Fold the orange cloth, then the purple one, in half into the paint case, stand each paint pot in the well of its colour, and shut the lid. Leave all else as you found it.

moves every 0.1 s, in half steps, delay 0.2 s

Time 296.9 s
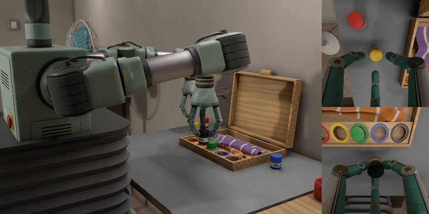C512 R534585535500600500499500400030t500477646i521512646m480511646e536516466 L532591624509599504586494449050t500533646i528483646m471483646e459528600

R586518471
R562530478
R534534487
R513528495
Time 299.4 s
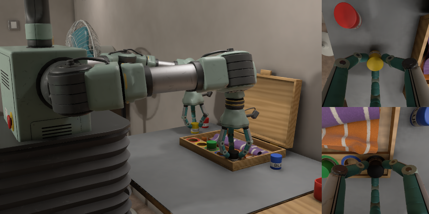C512 R555601529500600500499500400035t500475646i523513646m478512646e538526462 L533602623509599505586495449032t500524647i521488647m479488647e459534600

R498496500i503502500 L497498497t500488495i485509492m516509492
Lm515508493
hold
hold
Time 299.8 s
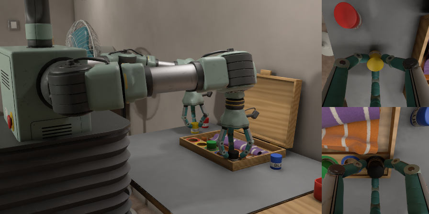C512 R555601530500600500499500400044t500470646i526515646m474515646e538526462 L533603623509599505586495449030t500523646i520489646m480489646e459534600

Rt500499501m499501501
R498496498
R498486498
R498472498t500498500i502501500m498501500
R500448498m499501500
R511430496 L497494497
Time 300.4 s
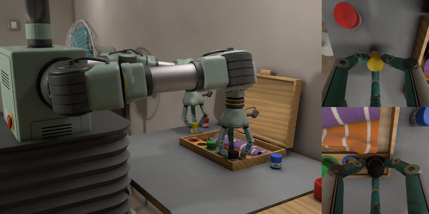C512 R555599529500600500499500400047t500469647i527515646m473516647e538525462 L533603623509599505586495449030t500523646i520489646m480489646e459534600

R545440489503500497500 L497482497
R580466480503500495500 L497466497
R606492474504500493500 L495436493
R612502473504500491500 L496414483
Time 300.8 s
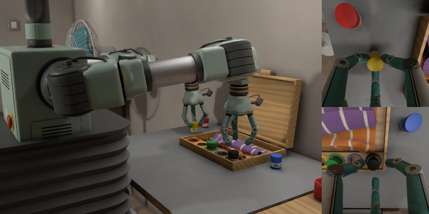C512 R562590528502600501499501400049t500467647i528516647m472517647e538520461 L533600623509599505586494449030t500523646i520489646m480489646e459533600

R604506475504500491500 L496412452
R591504477504500491500 L496432415
R565502483504498493500 L498460385
R544502487503500495500 L498482375
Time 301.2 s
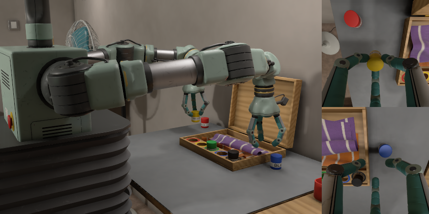C512 R582591524506600504499504400050t500467647i528516647m472517647e537523464 L533587616510599505586494449030t500523646i520489646m480489646e457523602

L499494369
R507498497 L500498367
L500496367
L497500369
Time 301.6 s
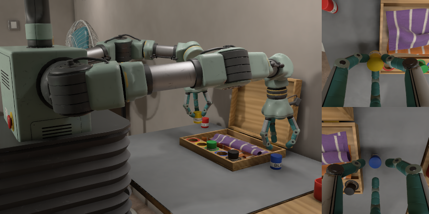C512 R588591523508600505499505400050t500467647i528516647m472517647e537525466 L533585596509599506586495449030t500523646i520489646m480489646e457521602

L499510381
L499524400
L499534436
L498534471
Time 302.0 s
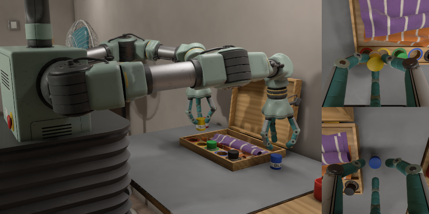C512 R589591523509599505499505400050t500467647i528516647m472517647e537525466 L534587571509599506586495449030t500523646i520489646m480489646e463521595

L497522493
hold
hold
hold
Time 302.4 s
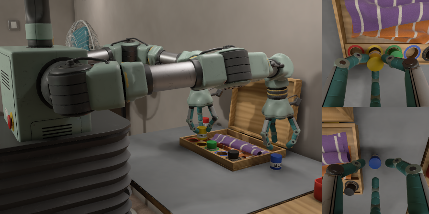C512 R589591523509600505499505400050t500467647i528516647m472517647e537525466 L534592567509599505586495449030t500523646i520489646m480489646e465524594

R495508497498500502500 L496508501
R496520499497500503500 L498520502
R496538499494498509500 L497534503
R496548499494498511500 L497540503m514509493
R496546499494500511500 L498536502
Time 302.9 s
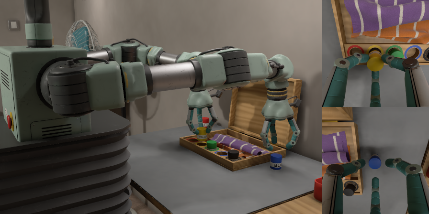C512 R588593523508600504499504400050t500467647i528516647m472517647e536526468 L533593567509599505586495449030t500523646i520489646m480489646e465525594

R494534499496500507500 L496528499500500500500
R493518496497500503500 L498514500
L496504499
hold
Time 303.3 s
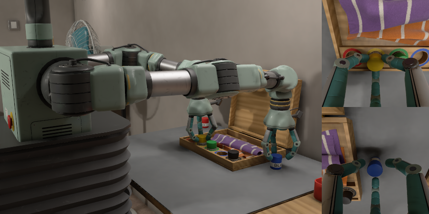C512 R589602523500600501500501400050t500467647i528516647m472517647e531536482 L534601567509599505586495449030t500523646i520489646m480489646e465530594

Rt500504500i496498500m504497500 Lt500491497i490506496m511506495
Rt500512500i490494500m511493500 Lt500497499i497502499m504502499
Rt500512500i490494500 Lt500501500i501500500m499500500
Rt500511500i490494500m507496500 Lt500502500i502499500m498499500
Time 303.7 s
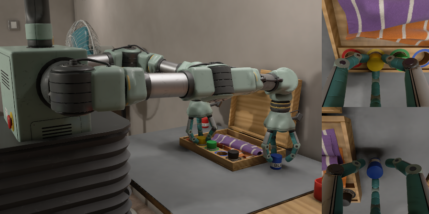C512 R589603523500600500500500400046t500469647i527516647m473516647e530536483 L533601567509599505586495449030t500523646i520488646m480489646e465530594

Rt500500498i498499498m503498497 Lt500503500i502498500m497499500
Rt500503497i495497496m508495495 Lt500504500i503498500m496498500
Rt500506495i492495494m511493493
Ri492496496m509494495 Lt500503500i503499500m497498500
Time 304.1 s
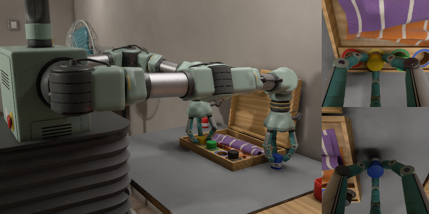C512 R589603523500600500500500400032t500476647i521512647m479512647e530536483 L533601567509599505586495449036t500526646i522487646m477488646e465530594

Rt500506497i493497497 Lt500502500i502499500m498498500
Rt500506498 Lt500502500i502499500
hold
hold
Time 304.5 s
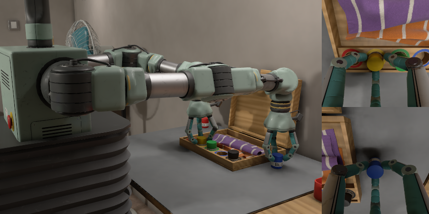C512 R589603523500600500500500400031t500476645i520511645m480512646e530536483 L533601567509599505586495449043t500530646i525486646m474486646e465530594

L498496500
L498486500
L498472500t500502500i502499500m498498500
L498446502
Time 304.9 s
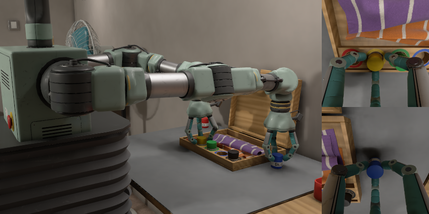C512 R589603523500600500500500400031t500476645i520511645m480511646e530536483 L533601567509599505586495449045t500531646i526485646m473485646e465529594

R489494496 L499428512500500498500e498470502
R489482496 L504438546504500493500e484476515
R491466496 L511462582506500489500
R488436497 L514486607509500486500
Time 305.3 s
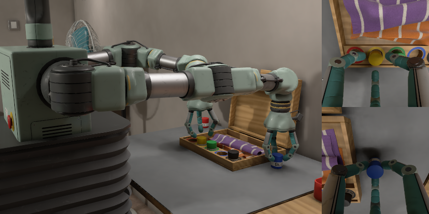C512 R589603523500600500500500400031t500476645i520511645m480511646e530536483 L534593568509599505586494449049t500532646i528484646m472483646e464525595

R481414502 L515496614509500486500
R461416510 L512500605509500486500
R439440520m507494497 L511500590507500487500
R420462528 L511500584507500487500
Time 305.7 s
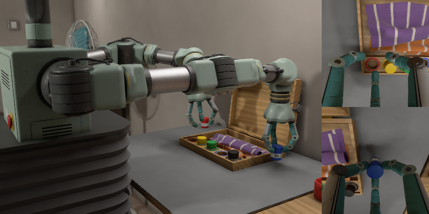C512 R588591524501600500500500400031t500476645i520511645m480511646e533526477 L537589588518598510585490449049t500533646i528484646m471483646e457524601

R404478539 L512502595507500485500
R390488548 L514504605510500484500
R380496554 L514504616510500484500
R380500554t500507497i493496497m509494496 L514502616510500484500
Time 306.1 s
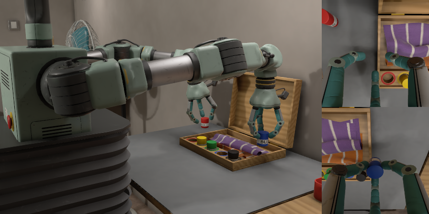C512 R573585530501600500500500400031t500476646i520511645m479511646e535518470 L540590605526595514584485448049t500533646i528484646m471483646e453527605

R391514548i494497497m508494496 L514502616510500484500
R410526540 L515502614510500482500
R444534525t500506498 L515502603510500484500
R474532509 L511502590509500486500
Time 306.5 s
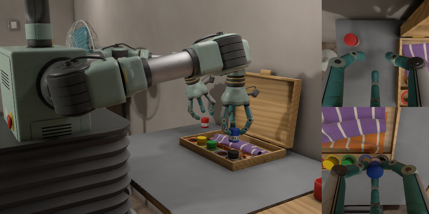C512 R553586539501600500500500400031t500476645i520511645m479511646e534518472 L543591627536591520582479447049t500533646i528484646m471483646e452531607

R494520501 L509498563
L504498540506500493500
hold
L497496503
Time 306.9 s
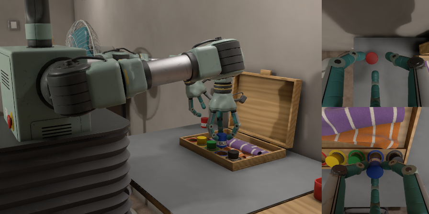C512 R548592542501600500500500400031t500476645i520511645m479511646e534521473 L546591643542588524581476446049t500533646i528484646m471483646e454534605

hold
Ri495496498
R499498496
hold
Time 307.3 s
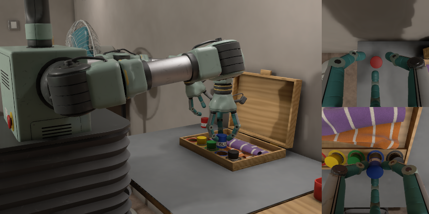C512 R548592542501600500500500400031t500476645i520511645m479511646e534521473 L546591645544587525580475446049t500533646i528484646m471483646e454535605

hold
hold
L497496493
L496496491
L496496491
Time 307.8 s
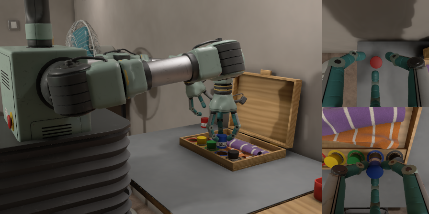C512 R548592542500600500500500400031t500476646i520511645m479511646e534521473 L546591645544587525580475446049t500533646i528484646m471483646e454535605

R499496496
hold
hold
hold
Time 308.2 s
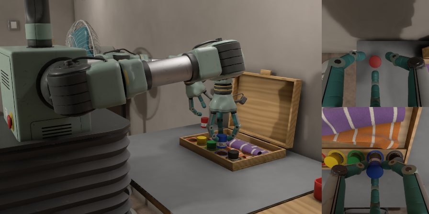C512 R548592542500600500500500400031t500476646i520511645m479511646e534521473 L546591644544587525580475446049t500533646i528484646m471483646e453535606

R498508498 L497506497
R500520498 L497520497
R500534498 L497538495
R502540498 L499548496
R500538498 L499546496500498500500
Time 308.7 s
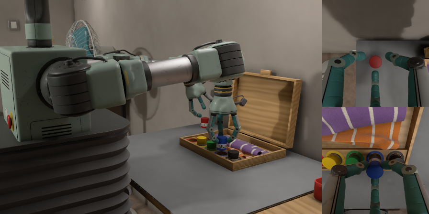C512 R548594542500600500500500400031t500476646i520511645m479511646e534522473 L546594644544587525580475446049t500533646i528484646m471483646e453536605

R498528498 L497536497
R497514497502500500500
R497504497 L495504497
hold
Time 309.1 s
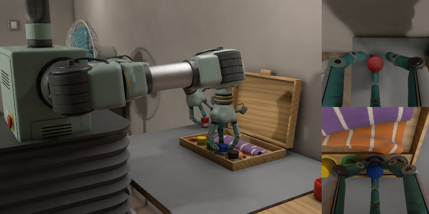C512 R548601542500600500500500400031t500476646i520511645m479511646e534527474 L546603644543587525581475447049t500533646i528484646m471483646e455541604

R498498498t500505498i496497499m506496498 Lt500497500i497501500m503502500
Rt500502499i499499499m502499499 Lt500489500i490505500m510506500
Rt500499500i501500500m499500500
R498496498t500498500i502501500m498501500 Lt500489500i490506500m510506500
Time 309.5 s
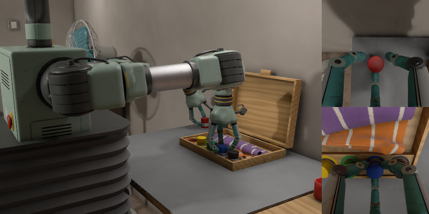C512 R548601542500600500500500400032t500476646i521511645m479511646e534527473 L546603644543587525581475447044t500529646i526485646m474485646e455541604

Rt500497500i503502500m497501500 Lt500500499i498501498m502501498
Rt500497500 Lt500496497i494504496m506504496
Rm497502500 Lt500495496i492505495m507505495
Rt500498501i502502501 Lt500489497i488508496m512507496
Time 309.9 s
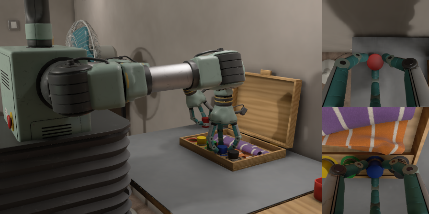C512 R548601542500600500500500400038t500472646i523512645m476512646e534527473 L546603644543587525581475447034t500525646i521487646m479487646e455541604

Rt500498500i502502501m498502500 Lt500488497i488508496
Rt500498500i502502501 Lt500487496i487509495m513507495
R498496498i502502501m499501501 Lt500487495i485510493m513508494
R498484498t500499501m499501501 Lt500486494i484511492m514509493
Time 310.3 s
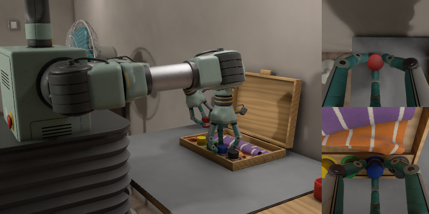C512 R548601542500600500500500400043t500470646i525514646m474514646e534527474 L546603644543587525581475447032t500524647i521487646m480488646e455541604

R499468496t500497501i503502501m498502501 Li483512492m515509493
R498440489i502501500e501476494
R497422477i502501500 L497494495
R498428440 L497484495
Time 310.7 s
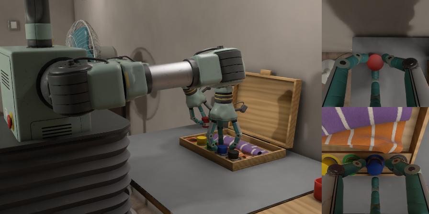C512 R548596541500600500500500400048t500467647i528516647m473516647e535524473 L546603644543587525581475447031t500524647i520488646m480488646e455541604

R496448403 L497468495
R498466377 L495436493
R495474370 L493412484
R494478374 L485412456i484513491
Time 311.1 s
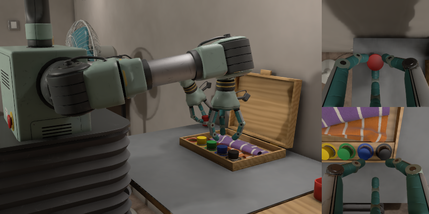C512 R548586527501600501500501400050t500467647i529516647m472516647e538517457 L546598644543587525581475447031t500524647i520488647m480488646e454538604

R495478378 L475432427
R495478380 L466458401
R495478378 L463480386
R495478380 L461494375
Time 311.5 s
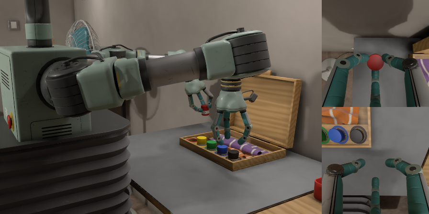C512 R548582504501600501500501400050t500467647i529516647m472516647e539514434 L543585633543586525581475447031t500524647i520488647m480488646e447529610

R495480389 L460498373
R497484411 L460498373
R497488440498500502500 L459496375
R498492469 L461498375
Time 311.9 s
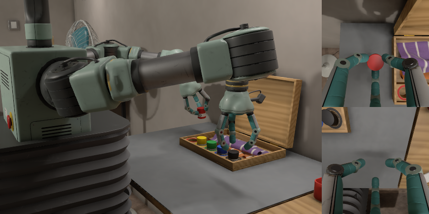C512 R547579484500600501500501400050t500467647i529516647m472516647e535513414 L536584611543586525581475447031t500524647i520488647m480488646e442525613

L461500377
L463510386i485514491
L468522401
L477532434
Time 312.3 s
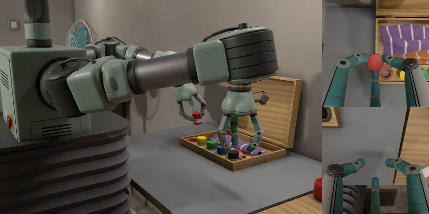C512 R547578480500600500500500400050t500467647i529516647m472516647e534513411 L529585588543586525581475447031t500524647i521488647m480488646e445523611

L487534466
L494524491
hold
hold
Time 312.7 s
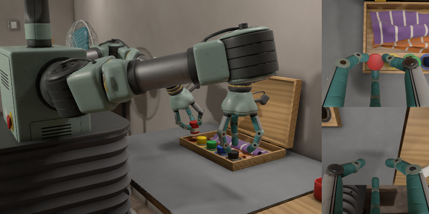C512 R547578480500600500500500400050t500467647i529516647m472516647e534513411 L527591579543587525581475447031t500524647i521489647m481489646e448526609

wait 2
Lt500485494m513509494
L500498502
R497496503 L499498506
hold
L499498504
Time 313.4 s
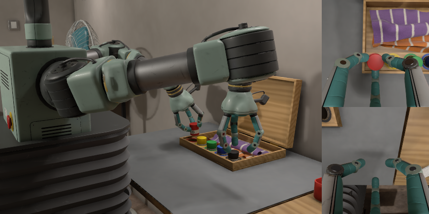C512 R547578480500600500500500400050t500467647i529516647m472516647e534513411 L527591579543587525581475447031t500524647i521489647m480489646e448526609

hold
R496498499 L498498500
hold
R498498502t500498500i502501500m497502500
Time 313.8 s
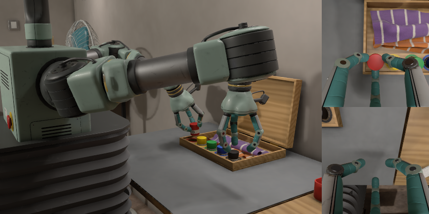C512 R547578481500600500500500400050t500467647i529516647m472516647e534513412 L527592580543587525581475447031t500524647i521489647m480489646e448526609

R500492510503500497500t500497500 L494506499
R503486525506500493500i502501500 L491516496500502500500
R506476550509498488500 L489532496
R511466574512496480500 L491538496
R514456597518494475500 L492538498
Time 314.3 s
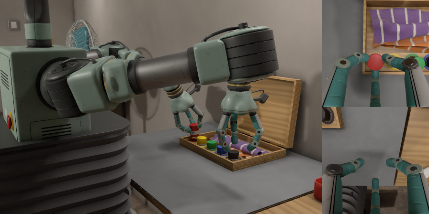C512 R548577483502600502500502400055t500464647i530517647m469518647e534512414 L526594579543587525580475446031t500524647i521489647m480489646e448528609

R518450608520492472500 L494530499500500498500t500488495i487511493m510507495
R518448614520492472500 L498520502t500495498i495504498m504503498
R518448616521494470500 L498508500t500501500i501500500m500499500
R518448614521494470500 Lt500501500i501498500m497498501
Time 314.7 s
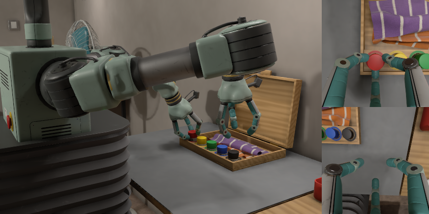C512 R551571498515598511504511401055t500464647i531518647m469518647e536509422 L525600579543587525580475446031t500524647i521489646m480489646e448531609

R520448615521492470500 L498502500t500502500i502498500m496497501
R520448615521492470500 L498492500t500503499i502498499m494496501
R518450614523492470500 L496476501i501498500m492495502
R518450614523494470500 L489446502500500502500t500506500i504496500m487493502
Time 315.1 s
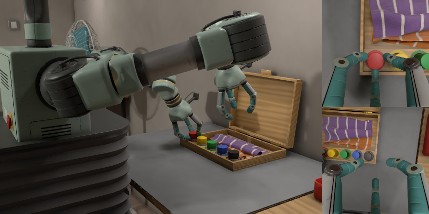C512 R556560523534590526512523404056t500464647i531518647m469518647e537505439 L526601579544586525580475446035t500528647i525487647m482490645e448532609

R519450612523494470500 L480420506497500503500t500504500i504497500
R519448612521494470500 L453420519493500513500i503498500m496498500
R519450612521492470500 L419440534487500524500
R523452613520492472500 L396458547483500531500
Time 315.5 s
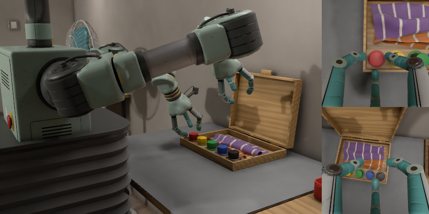C512 R560552542546580538520532407056t500464647i531518647m469518647e536504449 L524593580543587524581475446048t500532647i527484647m472484647e447527610

R529456611520494472500 L387466549480500535500
R543462603518494475500 L387470549480500535500
R558472592515496479500 L388470547480500535500
R570484574512498484500 L392472544483500533500
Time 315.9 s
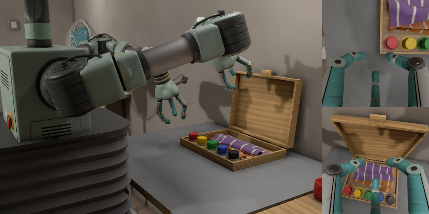C512 R564544563558565549531539413056t500464647i531518647m469518647e534505464 L507584587528595516584484448050t500533646i528484647m471483647e433519617

R575492559508498490500 L403474541484500529500
R565498541506498493500 L426480531487500524500
R548500525505500497500 L449486520492500517500
R527500510 L474492509
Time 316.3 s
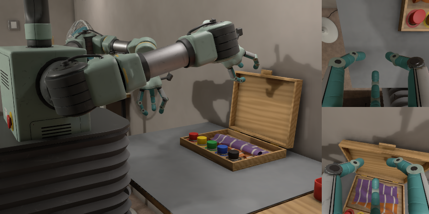C512 R578540580563555555537541417056t500464647i531518647m469518647e530512479 L485579596506600503586496449050t500533646i528484647m471483647e416515622

R510498500502500498500 L489494502499500504500
hold
hold
R499498496
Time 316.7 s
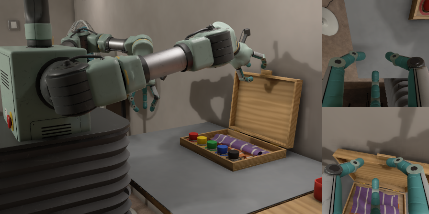C512 R583540583564553556538542418056t500464647i531518647m469518647e529514481 L480578598500600500586499449050t500533646i528484647m471483647e414515623

hold
hold
R499498494 L499498496
R500498492 L499498494
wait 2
